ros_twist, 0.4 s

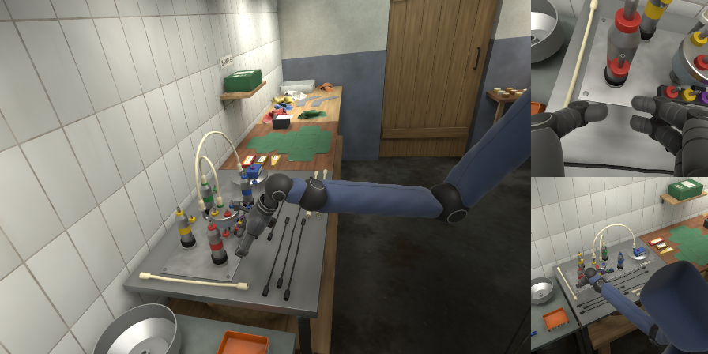R 925 -450 87, 50 -25 -83, -32 -94 9, 29, tips 0 -27 158, 15 25 160, -15 25 160. Base. Camera 882 290 701, -7 -88 -47, -98 14 -12

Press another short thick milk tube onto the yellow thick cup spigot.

twist: {linear: {x: 0.029, y: 0.155, z: -0.071}, angular: {x: 0.40, y: 0.59, z: -0.11}}
gripper: {position: 0.029}
thumb: {thumb_x: 0.000, thumb_y: 0.000, thumb_z: 0.000}
index: {index_x: 0.000, index_y: 0.000, index_z: 0.000}
middle: {middle_x: 0.000, middle_y: 0.000, middle_z: 0.000}
cmd_vel: {linear: {x: 0.000, y: 0.000}, angular: {z: 0.000}}
